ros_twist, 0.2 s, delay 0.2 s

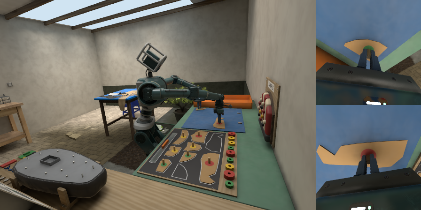R 580 -7 32, 0 0 -100, -5 -100 0, 11. L 466 441 32, -1 1 -100, -98 -21 0, 10. Base. Camera 277 -1338 559, -15 96 -25, 99 13 -10

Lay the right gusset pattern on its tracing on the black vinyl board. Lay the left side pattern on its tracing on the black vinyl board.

right_twist: {linear: {x: -0.001, y: -0.012, z: 0.137}, angular: {x: 0.00, y: 0.00, z: 0.00}}
right_gripper: {position: 0.000}
left_twist: {linear: {x: 0.001, y: -0.012, z: 0.137}, angular: {x: 0.00, y: 0.00, z: 0.04}}
left_gripper: {position: 0.000}
cmd_vel: {linear: {x: 0.000, y: 0.000}, angular: {z: 0.00}}
